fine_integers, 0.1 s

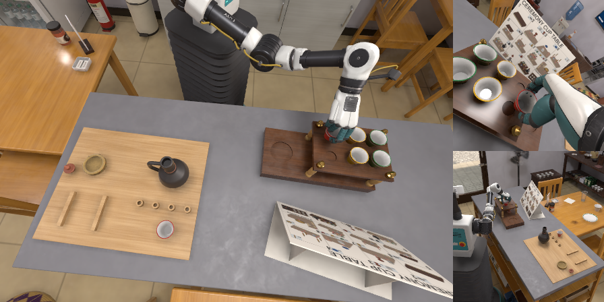R 663 -244 208, 0 -1 -100, 50 -86 1, 44, tips 15 17 124, 24 76 125, 7 75 125, -10 43 56, -22 42 51. Base. Camera 562 -728 791, -22 34 -91, 81 58 3
66347,-24443,20796,30265,8189,-20,4362,1478,1689,12431,2361,7597,12537,667,7504,12535,-1001,4327,5604,-2187,4177,5056,0,0,0

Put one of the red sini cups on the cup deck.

67090,-22519,19614,30353,8212,10,2883,1578,3189,12223,2352,6808,12447,666,6805,12348,-1012,4350,5596,-2150,4178,5049,-10,-15,-1
